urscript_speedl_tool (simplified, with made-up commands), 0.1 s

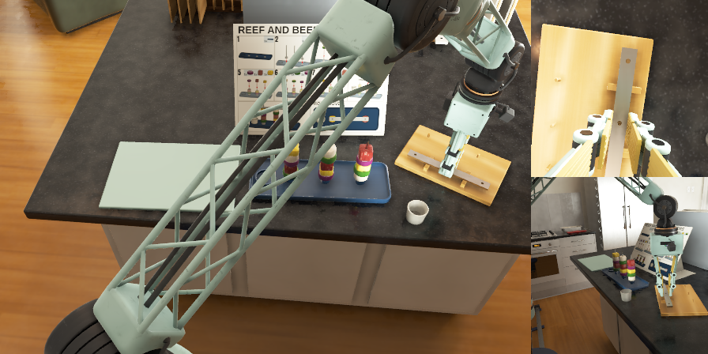R 466 971 867, 0 100 0, -56 0 -83, 22. Camera 1018, -1 76 65, 100 1 0

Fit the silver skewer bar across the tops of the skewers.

speedl(in_tool([-0.018, 0.013, -0.140, 0.00, 0.00, -0.09]), a=5)
rq_move(255)
